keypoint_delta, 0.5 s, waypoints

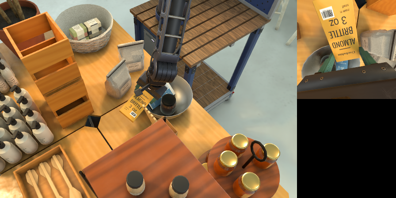R -16 859 612, -30 93 20, -77 -36 53, 74. Camera 1758, 0 82 57, 100 0 0

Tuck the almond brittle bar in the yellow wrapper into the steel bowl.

R619519580462488555525462569
